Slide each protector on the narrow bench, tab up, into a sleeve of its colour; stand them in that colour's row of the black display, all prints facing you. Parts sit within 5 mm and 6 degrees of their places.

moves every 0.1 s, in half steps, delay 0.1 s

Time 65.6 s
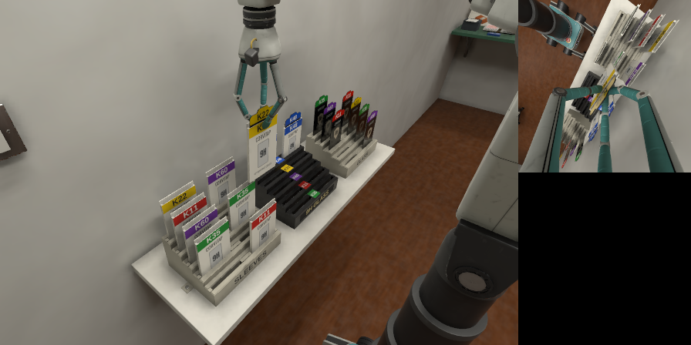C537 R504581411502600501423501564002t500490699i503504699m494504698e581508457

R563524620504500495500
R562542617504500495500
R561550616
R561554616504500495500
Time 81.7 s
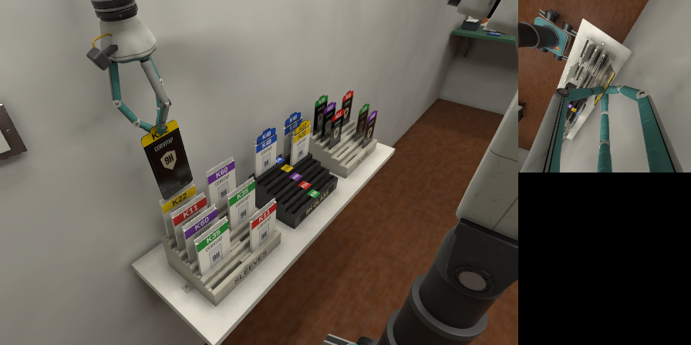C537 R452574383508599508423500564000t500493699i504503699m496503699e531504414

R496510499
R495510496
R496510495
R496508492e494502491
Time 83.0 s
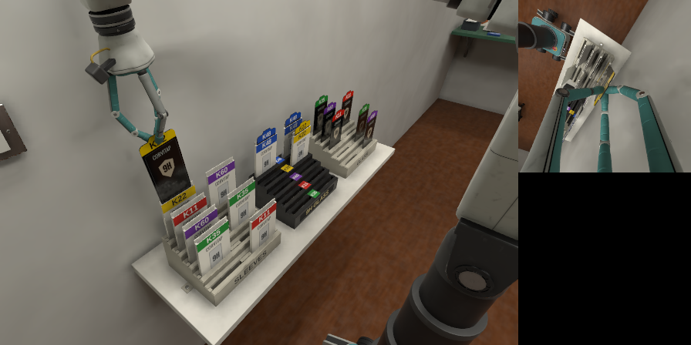C537 R450579382508599508423500564000t500493699i504503699m496503699e530506412

R504500498499500502500
R509510504496500505500
R518526513491498508500
R524546521487498510500
R526566522487500510500
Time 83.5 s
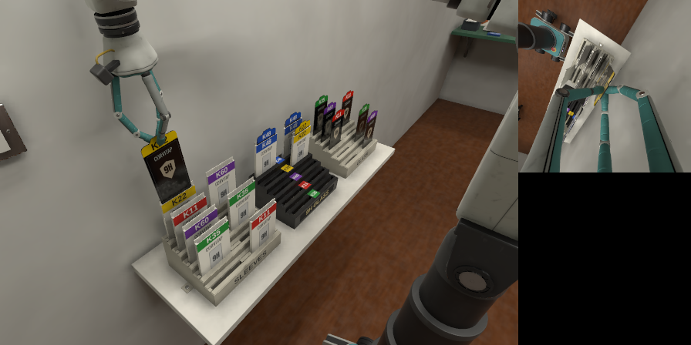C537 R452581383505600506423500563000t500493699i504503699m496503699e533508419

R518590516491500508500e528550546
R511612506
R503620500
R501616496
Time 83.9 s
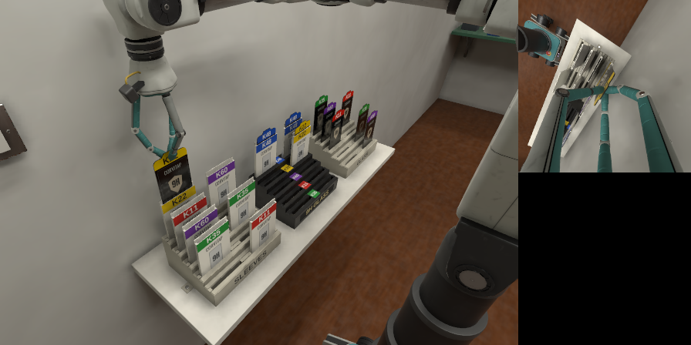C537 R454596386501600501423500563000t500493699i504503699m496503699e537517424

R501594496
R502568497t500510496i488492494m513492494
R501540498t500503499i496497498m504497498
R501520498t500499500i501500500m499500500
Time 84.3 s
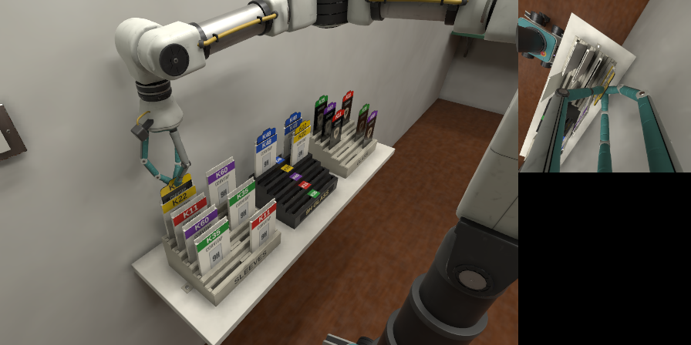C537 R454611386501600501423500563000t500493699i504503699m495503699e536524424

R500508497t500499500i501501500m499501500
Rt500499500i501501500m499501500
Rt500498500i502501500m498501500
Rt500494500i506503500m495503500
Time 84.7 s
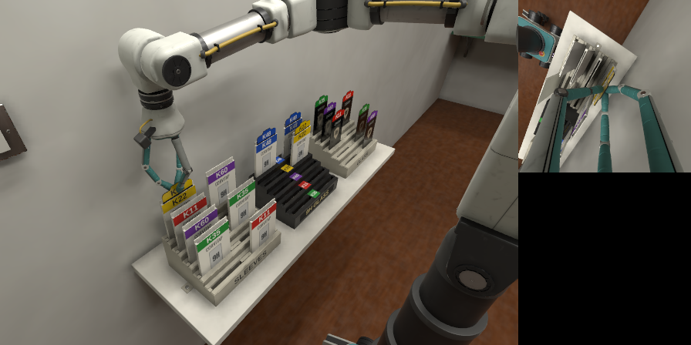C537 R454613386500600501423500563004t500490699i506505699m493505699e536525424

Rt500492500i508504500m492504500
Rt500495500
Ri504501500
R500498500499502502500
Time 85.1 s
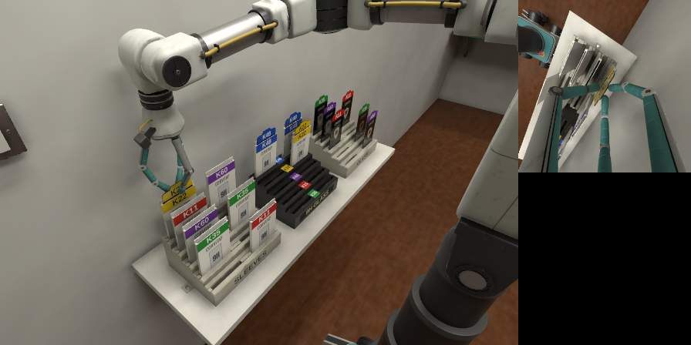C537 R454613386500600501423500563020t500483699i514509699m486509699e537525424

R500502500
R500514500
R500528497
R500534497e499518494
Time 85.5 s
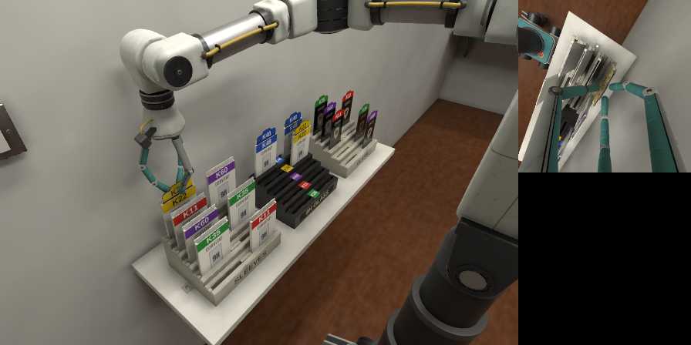C537 R454615386500600500423500564021t500483699i515508699m485509699e537527424

R501532496t500502500i498499500m502498500e499516494
R502522497t500504500i496498500m504497500e500510497
R502514497t500504500e495506496
Rt500504500i496498500m504498500
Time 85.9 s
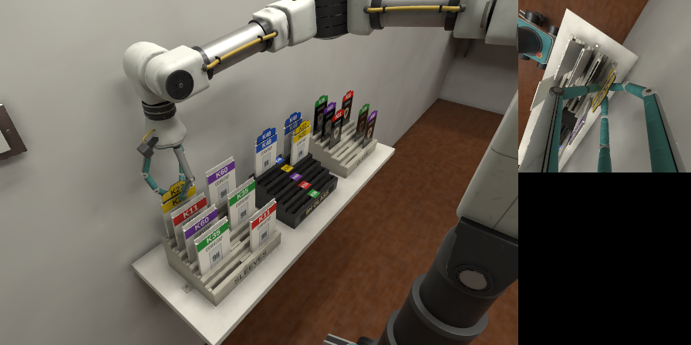C537 R454619386500600500423500564015t500486699i512507699m488507699e537528423

Rt500504500i496498500m504498500
Rt500499500i496498500m504498500
Rt500499500i496497500m499500500
Ri496497500
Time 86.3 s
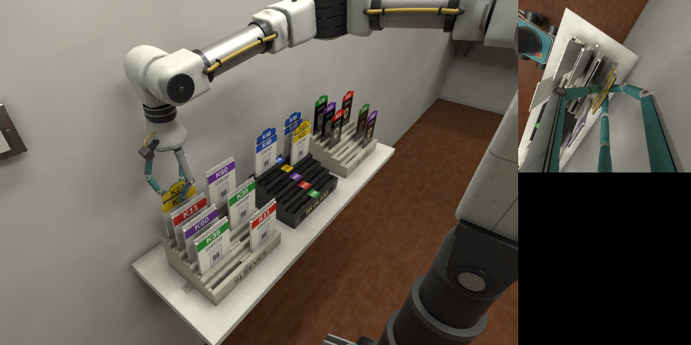C537 R454620386500600500423500564009t500487700i508505700m492505700e537528423

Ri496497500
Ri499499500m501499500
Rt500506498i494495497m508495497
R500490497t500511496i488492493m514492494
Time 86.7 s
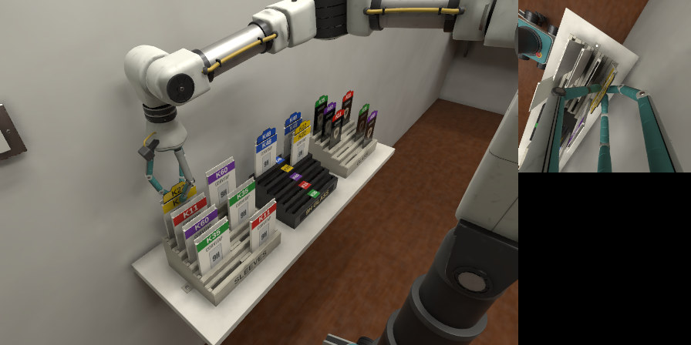C537 R454620386500600500423500564006t500487699i505504700m492505699e537528423

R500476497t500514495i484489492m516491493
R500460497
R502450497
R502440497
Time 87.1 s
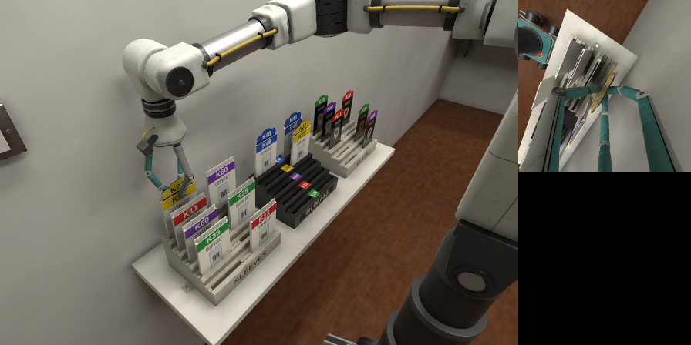C537 R454615386500600500423500564002t500488699i503503698m495503698e537526424

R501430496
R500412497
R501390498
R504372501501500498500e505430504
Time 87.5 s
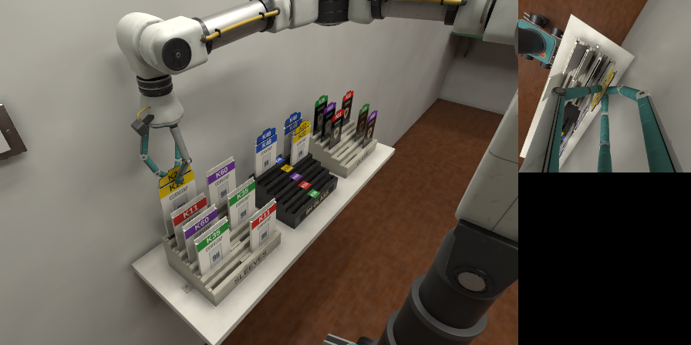C537 R454600386499600500423499564002t500488699i503503698m495503698e537520425

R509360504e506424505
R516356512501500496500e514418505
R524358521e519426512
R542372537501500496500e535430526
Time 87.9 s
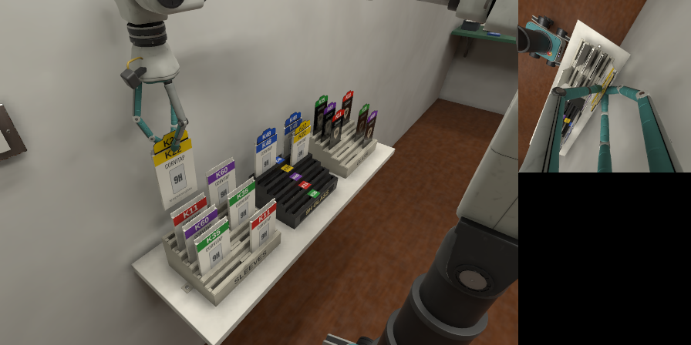C537 R456580388500600501423500564002t500488699i503503698m495503698e539507427

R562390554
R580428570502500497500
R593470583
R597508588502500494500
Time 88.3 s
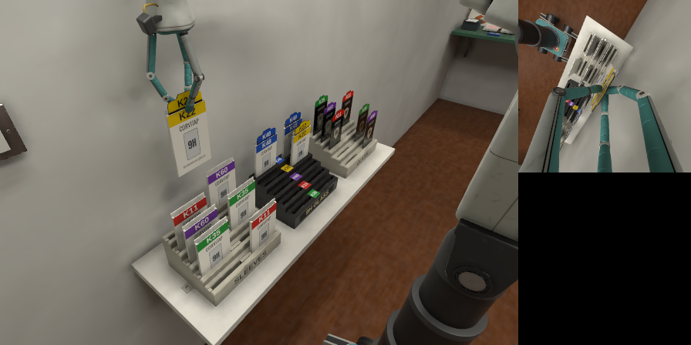C537 R467567399501600502423500564002t500488699i503503698m495503698e550500436

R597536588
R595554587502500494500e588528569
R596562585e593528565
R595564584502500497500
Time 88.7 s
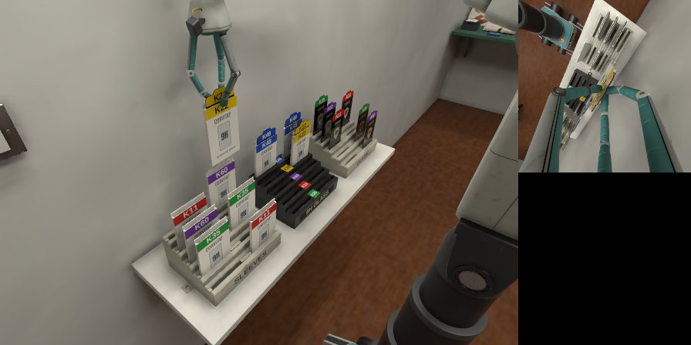C537 R483574414504600502423501564002t500488699i503503698m495503698e565504448

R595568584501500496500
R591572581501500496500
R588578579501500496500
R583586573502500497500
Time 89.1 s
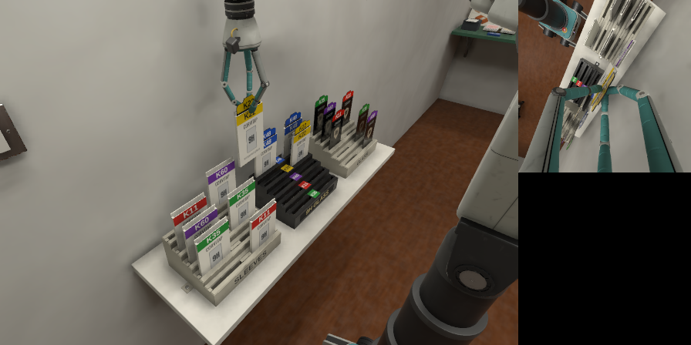C537 R497586428505600503423502564002t500488699i503503698m495503698e580510457

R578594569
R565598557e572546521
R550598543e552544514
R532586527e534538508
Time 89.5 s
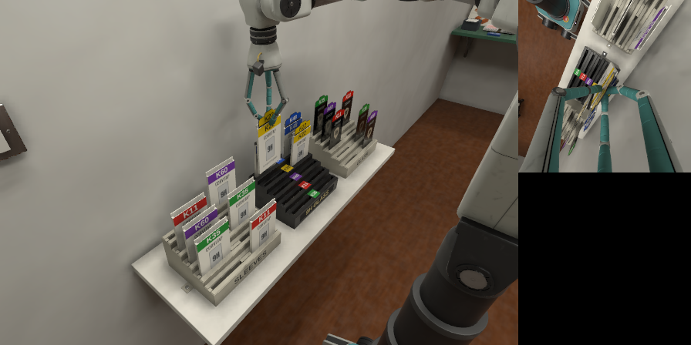C537 R509601438506600503423503564002t500488699i503503698m495503698e592517461

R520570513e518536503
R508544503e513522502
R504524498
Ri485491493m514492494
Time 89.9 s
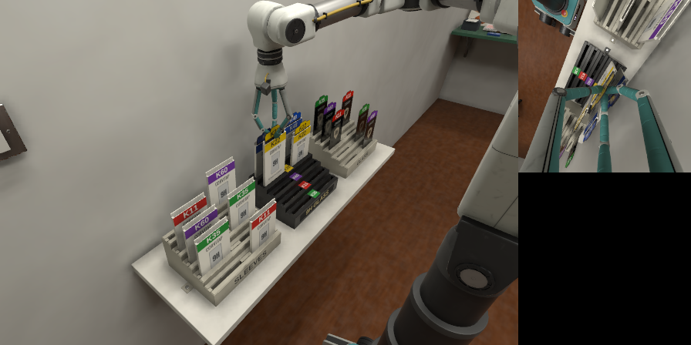C537 R511611440506600503423503564000t500490698i503502698m495502698e594522461

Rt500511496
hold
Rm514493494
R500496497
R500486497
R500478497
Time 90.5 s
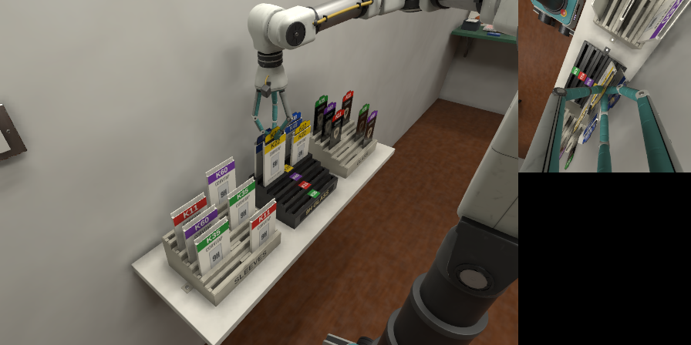C537 R511611440506600503423503564000t500490698i503502698m495502698e594522461

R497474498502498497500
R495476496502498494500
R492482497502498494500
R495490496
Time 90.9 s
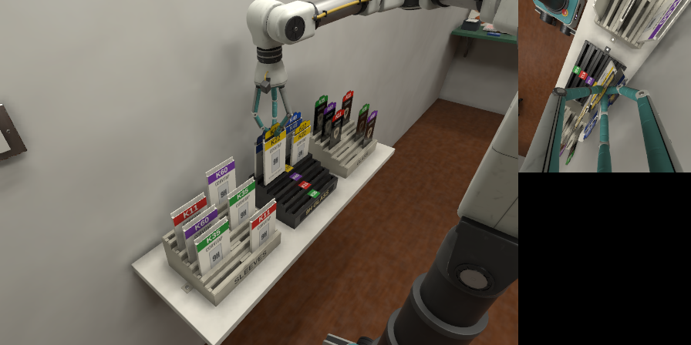C537 R511608440508600504423504563000t500490698i503502698m495502698e592520461

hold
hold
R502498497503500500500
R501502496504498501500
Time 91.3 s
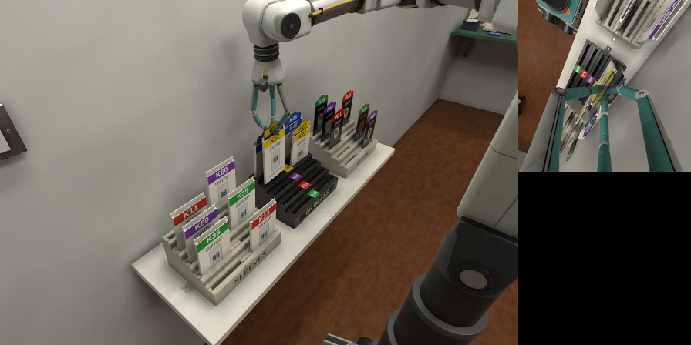C537 R510607440509599505423504563000t500490698i503502698m495502698e591520461

R501506496
R501510496504498501500
R500512497
R498512493
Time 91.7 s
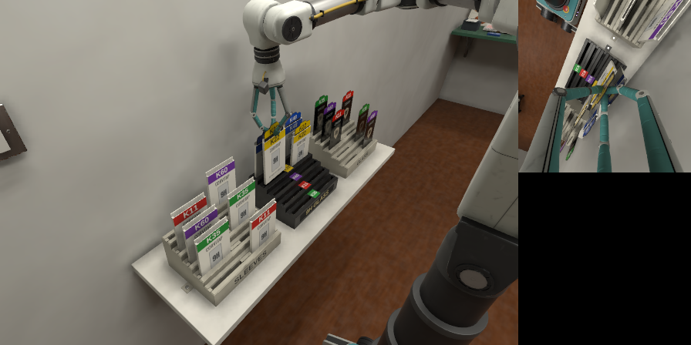C537 R510609440509599507422503562000t500490698i503502698m495502698e591520460

R496510492
R496510492
R498510493
R500510497
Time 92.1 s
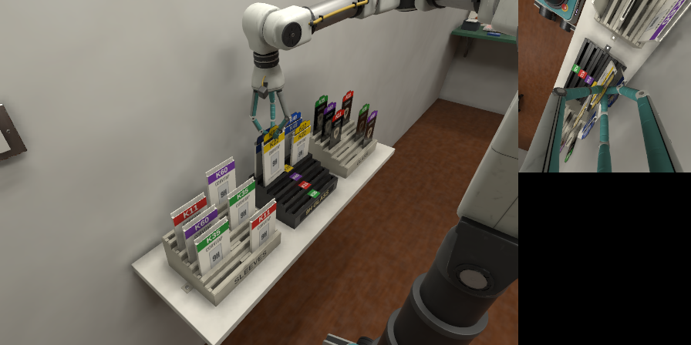C537 R510611440509599507422502562000t500490698i503502698m495502698e590522460

R503510500499500502500
R504510501498500503500
R506510502
R506508502498500503500
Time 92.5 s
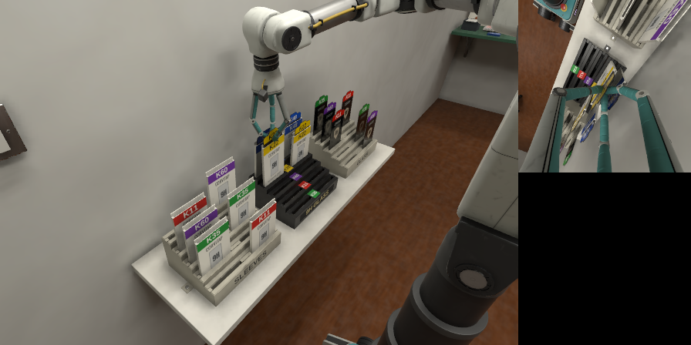C537 R510613440508600506422502562000t500490698i503502698m495502698e591523460

R505508504498500503500
R505508504496500502500
R506510505496500502500
R506510505496500502500
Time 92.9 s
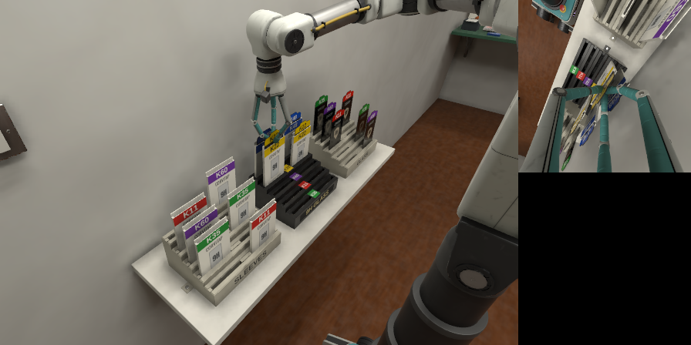C537 R511615441506600504422502562000t500490698i503502698m495502698e593524461

R508510503498500503500
R506510502498500503500
R506510499
R504510498500500503500
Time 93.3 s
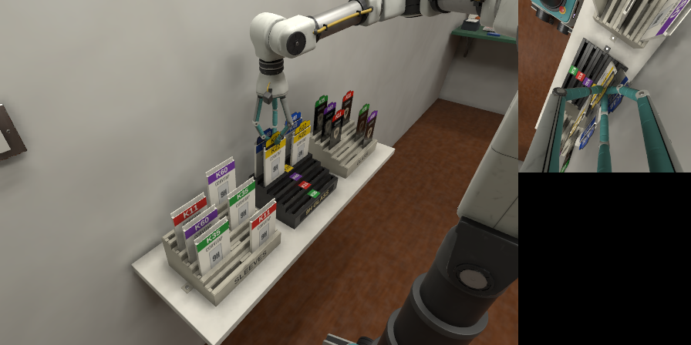C537 R512617442505600503422502562000t500490698i503502698m495502698e595525461

R502510497500500503500
R502510497
R502510497t500508497i490494495m510495496
R502508497t500502499i497498499m503498499
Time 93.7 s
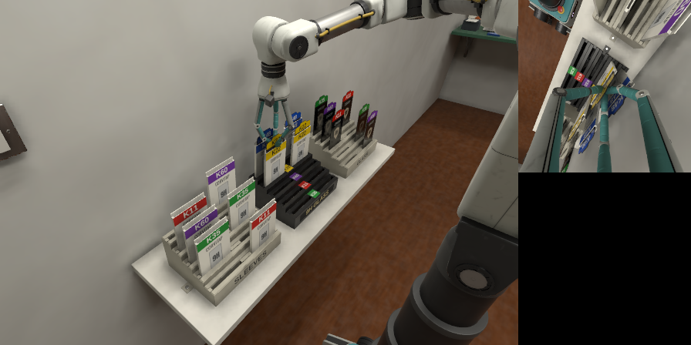C537 R512619442504600503422501562000t500490698i503502698m495502698e596526461

R502506497t500499500i501500500m499500500
Rt500499500i501501500m499501500
Rt500499500i501501500m499501500
Rt500498500i502501500m498501500
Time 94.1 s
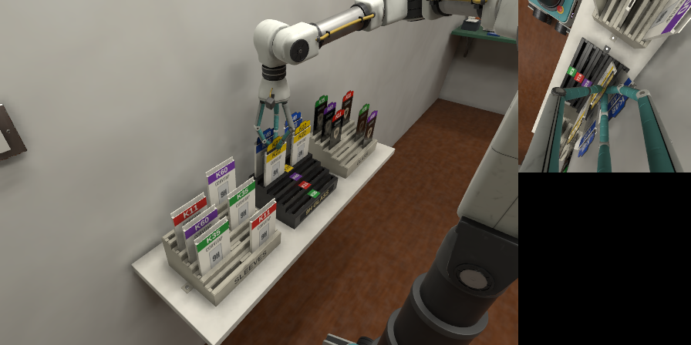C537 R512620442504600503422501562004t500488698i505503699m493503698e596527461

Rt500494500i506503500m495503500
Ri509504500m494504500
Rt500497501m495503501
Rt500500501i504502501m497502501
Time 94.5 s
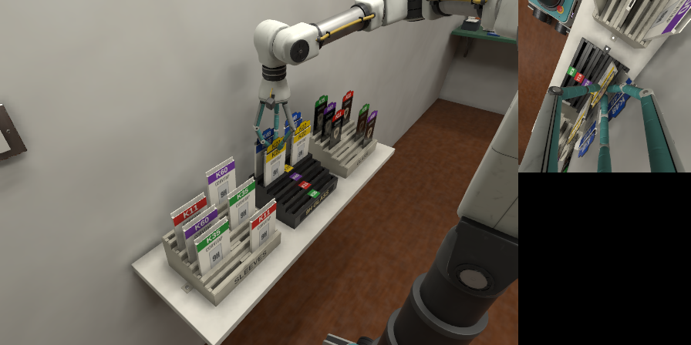C537 R512620442504600503422501562019t500482699i513507699m487507698e597527461

R500484497e506490502
R500466497e508478503
R505438504
R512412511
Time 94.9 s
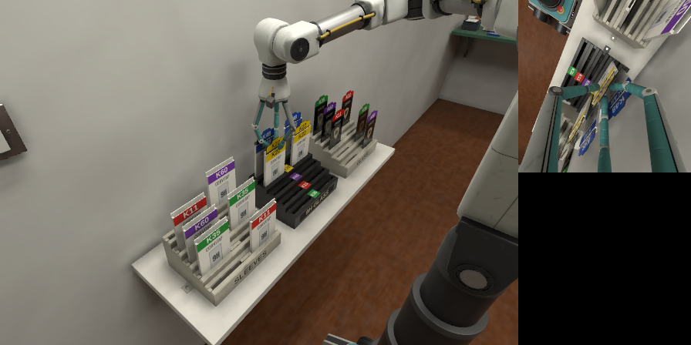C537 R512617442504600503422501562021t500483699i515508700m486508699e597524462

R531412536
R555428564497502500500
R575452587
R587472601e601486506
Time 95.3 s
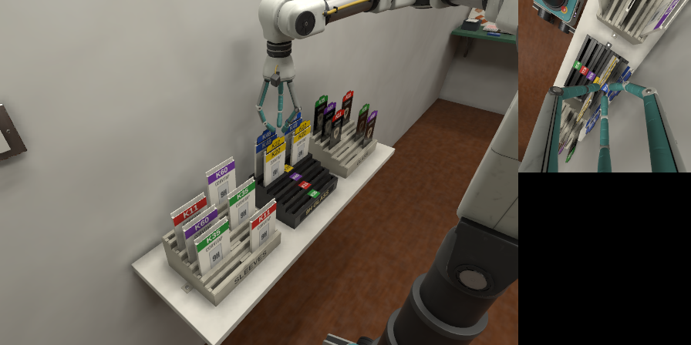C537 R519604450503600502422501563021t500483699i515508700m486508699e607519463

R589486605497502500500e597490501
R588494606
R589500607496502499500
R591504606
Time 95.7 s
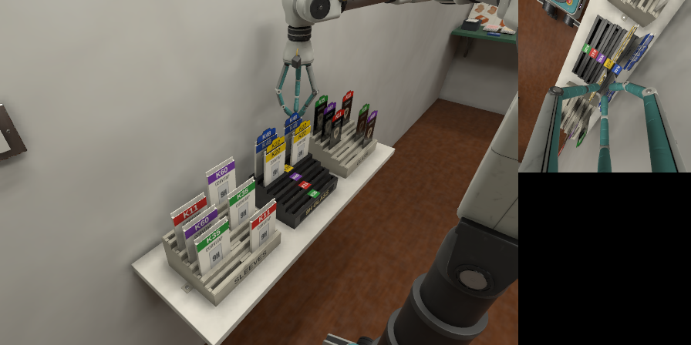C537 R532603466503600500423502563021t500483699i515508700m486508699e622518463

R591506606497502498500
R591506606e563504490
R589506607498500499500e556502489
R589508607e547500491
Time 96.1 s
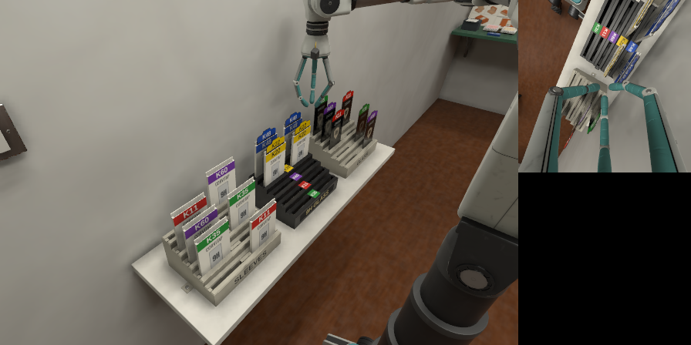C537 R548604485503600498423504564021t500483699i515508700m486508699e633519461

R584514598
R575518587
R559522565
R539524542
